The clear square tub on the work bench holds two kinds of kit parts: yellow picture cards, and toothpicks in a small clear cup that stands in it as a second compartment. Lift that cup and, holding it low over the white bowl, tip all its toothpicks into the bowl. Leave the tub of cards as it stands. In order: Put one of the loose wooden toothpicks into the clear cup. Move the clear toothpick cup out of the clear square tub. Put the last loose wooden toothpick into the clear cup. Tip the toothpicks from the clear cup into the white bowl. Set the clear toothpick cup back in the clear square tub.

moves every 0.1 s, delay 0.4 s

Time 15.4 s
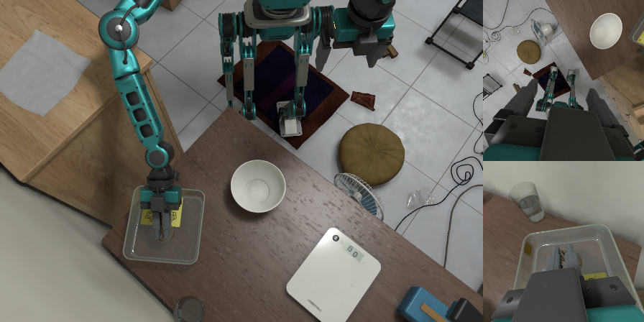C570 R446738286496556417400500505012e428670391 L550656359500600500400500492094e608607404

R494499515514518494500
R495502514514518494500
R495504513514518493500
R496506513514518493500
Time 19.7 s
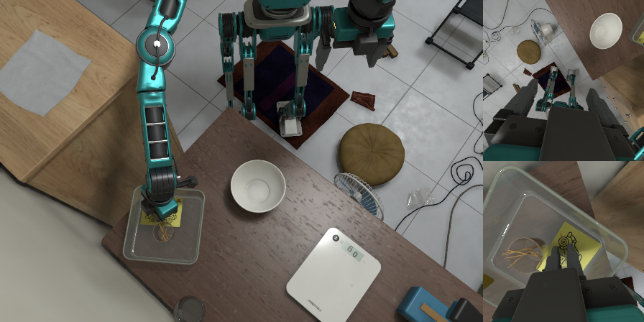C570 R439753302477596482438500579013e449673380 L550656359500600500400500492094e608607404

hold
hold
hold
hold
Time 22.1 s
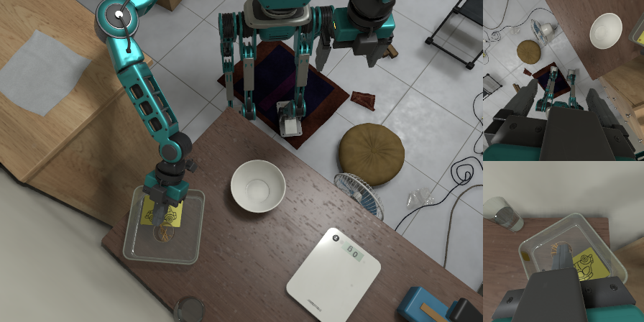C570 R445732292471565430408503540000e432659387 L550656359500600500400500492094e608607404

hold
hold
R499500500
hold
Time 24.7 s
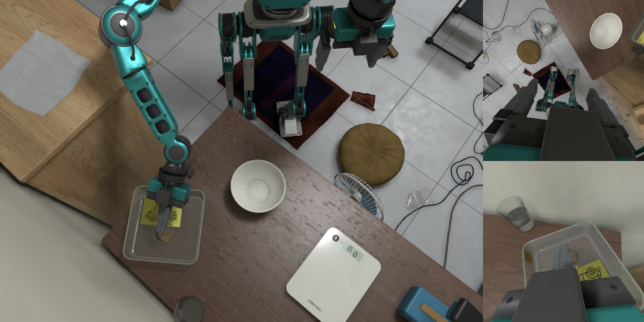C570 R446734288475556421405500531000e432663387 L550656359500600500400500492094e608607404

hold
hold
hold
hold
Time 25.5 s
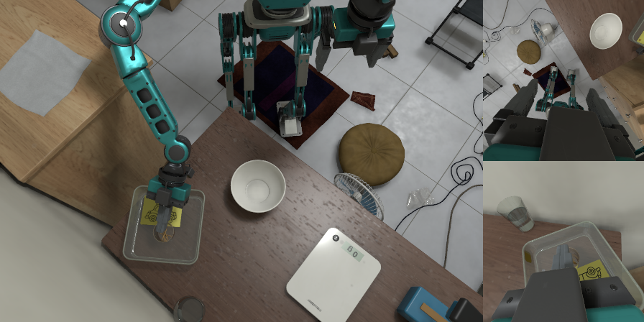C570 R446734288475556421405500531000e432663387 L550656359500600500400500492094e608607404

R500500500504497500540
R500500500506496499540
R500500501508494498540
R500502501510493498540
R500502500511492498540e500495500
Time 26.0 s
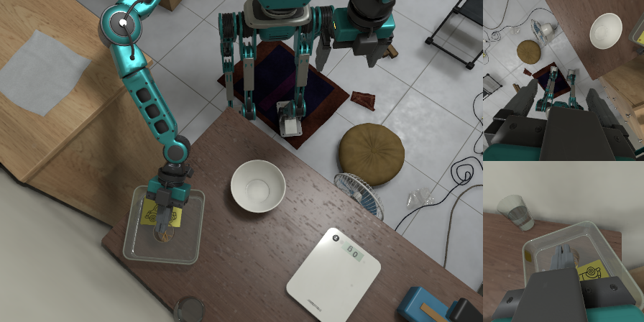C570 R446734289476558422404500529011e432662387 L550656359500600500400500492094e608607404

R500503500511492498539
R498506501511492499500e502503499
R500507499509492499500
R499510499507495499500
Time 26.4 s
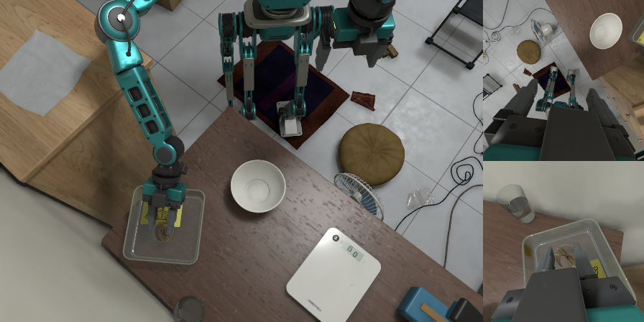C570 R446735289485568428402499520047e432659387 L550656359500600500400500492094e608607404

R499511498504497499500
R500514497
R499516497500500500495
R499516497
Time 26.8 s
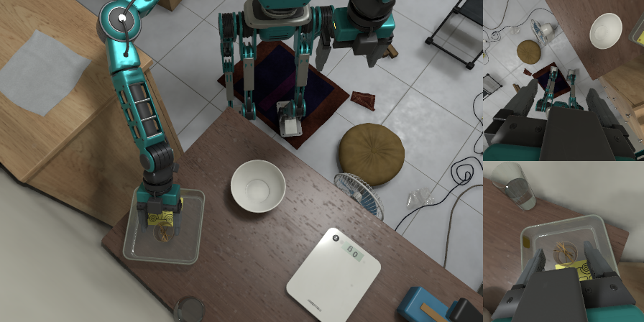C570 R445737288494578438400499508082e434661386 L550656359500600500400500492094e608607404

R500515497500500500489
R500512498
R500508498
R499504499
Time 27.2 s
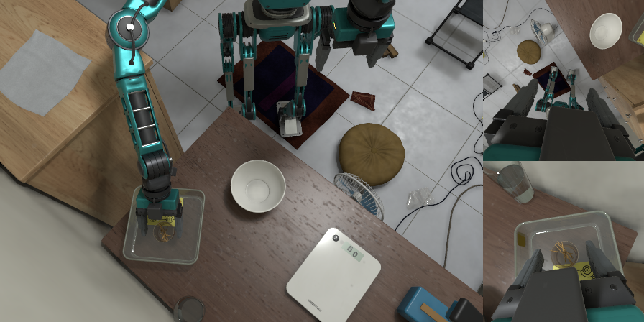C570 R445744287496580440400500507080e437666385 L550656359500600500400500492094e608607404

hold
hold
R500500500500500500479
hold
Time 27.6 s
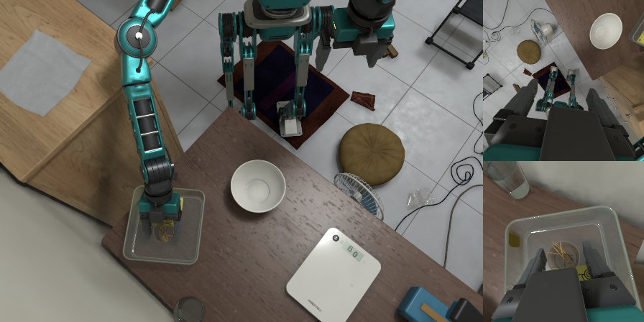C570 R445748286496580440400500507071e440670384 L550656359500600500400500492094e608607404

hold
hold
hold
hold
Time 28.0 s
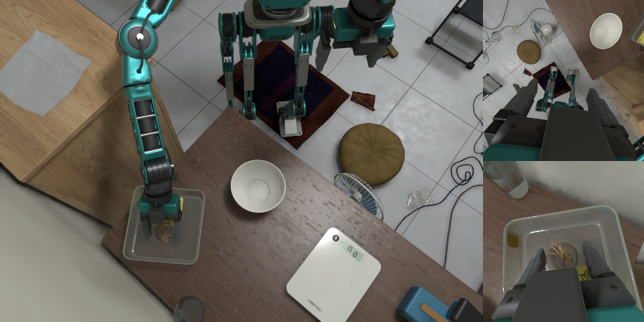C570 R445748286496580440400500507069e440670384 L550656359500600500400500492094e608607404

hold
R500500500500500500495
hold
hold
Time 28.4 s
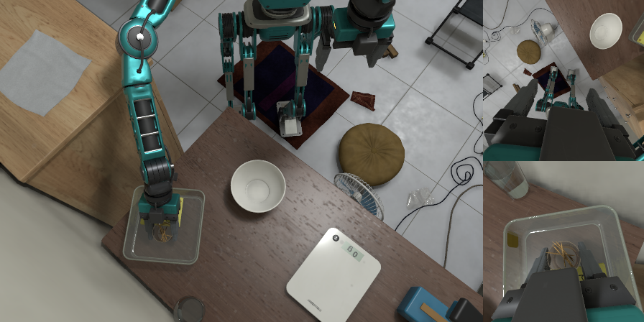C570 R445748286496580440400500507054e440670384 L550656359500600500400500492094e608607404

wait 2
R500494500
R501486501
R502475504
R504466507500501500500
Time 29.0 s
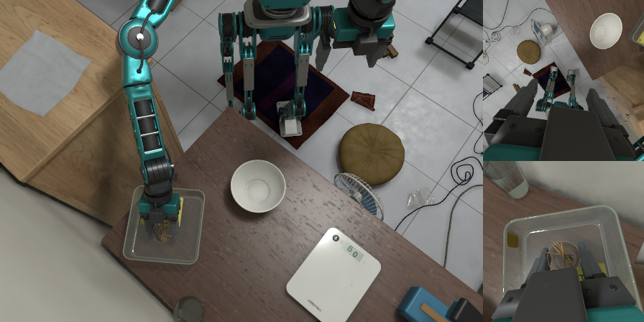C570 R445748286496580440400500507054e440670384 L550656359500600500400500492094e608607404

R508463514499504500500
R513466523499507500500
R517473530499509500500e480481514
R520482534499510501500
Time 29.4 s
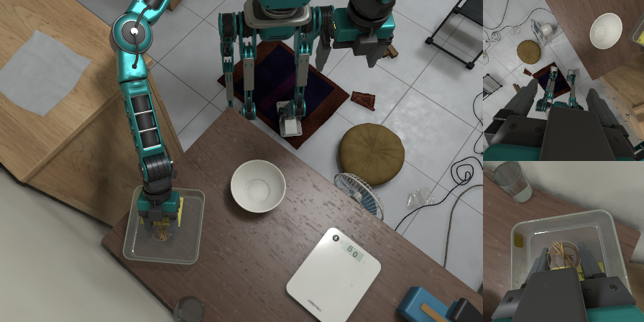C570 R446740287496580440400500507054e434662386 L550656359500600500400500492094e608607404

R521490536498511501500
R522496538498512501500
R522504538498512500500
R521510537498511500500
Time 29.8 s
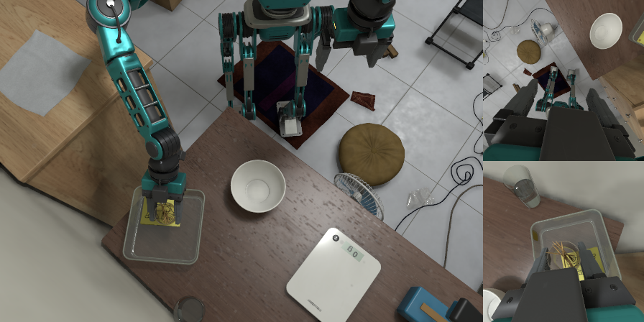C570 R452727298489578439402500518054e426652391 L550657359500600500400500492094e608608404

R520518535498510501500
R519523532498510501500
R515528525499507500500
R510530518500504500500
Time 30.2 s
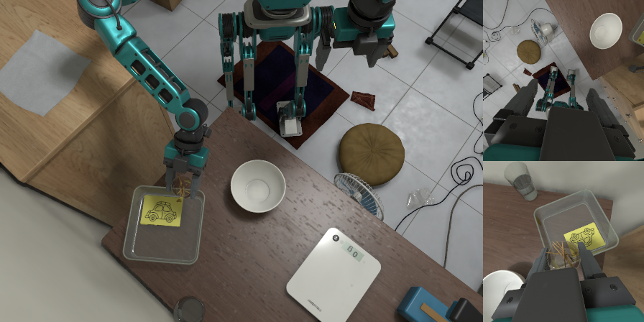C570 R462726315477576439406500535054e425652392 L550656359500600500400500492094e608607404

R506529512
R504526507
R502522503
R501517501
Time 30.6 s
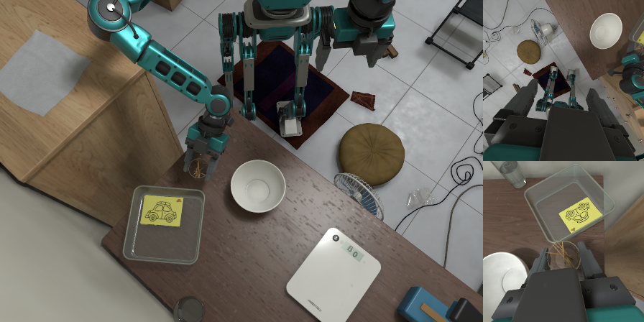C570 R469736327469574441411500546054e430659388 L550656359500600500400500492094e608607404

R500511500
R500507500
hold
hold
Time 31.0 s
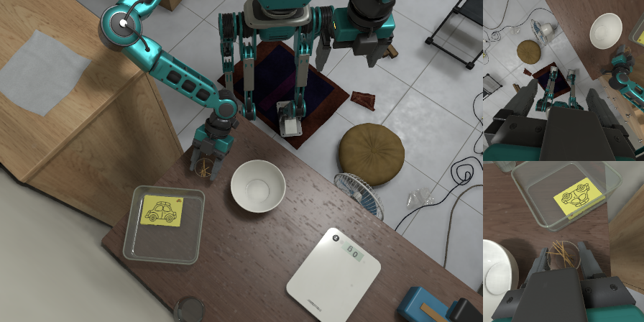C570 R471747330469574441412500547054e433665387 L550656359500600500400500492094e608607404

R500501500500500500523
hold
hold
R500500500
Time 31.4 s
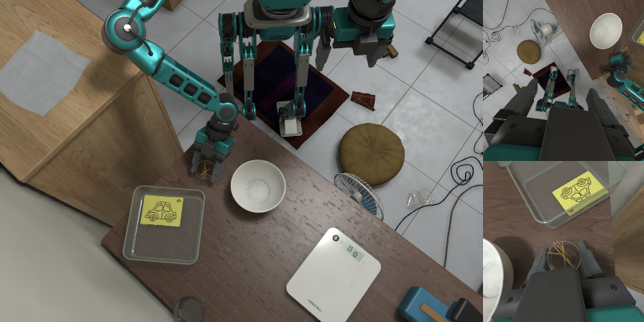C570 R471749330469574441412500547054e433666387 L550656359500600500400500492094e608607404

hold
hold
R500499500
R500494500
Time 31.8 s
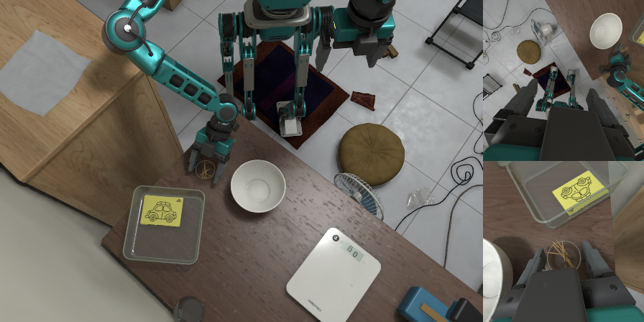C570 R471750330469574441412500547077e433666387 L550656359500600500400500492094e608607404

R499486500
R497474497
R494465493e491476504
R490463486501498500500e489475506
R486466479502496500460
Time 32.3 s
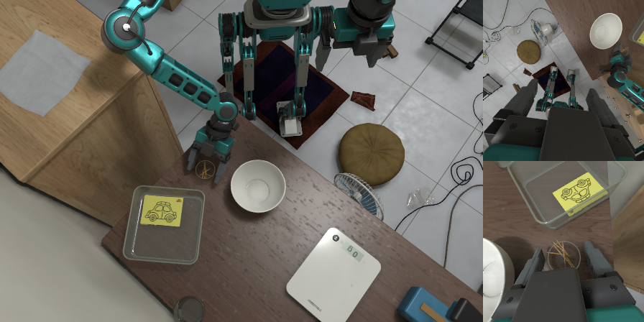C570 R471747330469574441412500547077e432664387 L550656359500600500400500492094e608607404

R483472473503494499460
R482478470503492499460
R481484468504491499460
R481488466504490498460
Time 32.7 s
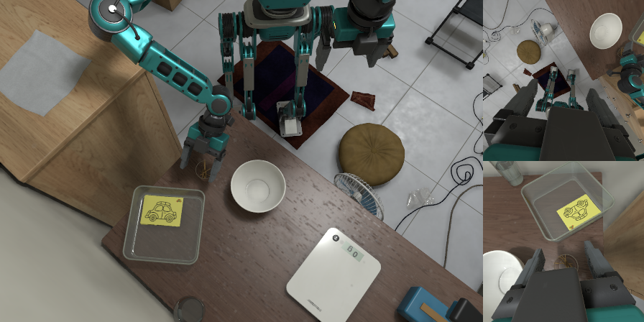C570 R466731324471575441410499544076e427655390 L550657359500600500400500492094e608607404

R482493465504490498460
R485496465504490499460
R489498469503491499500
R493499475502493499500
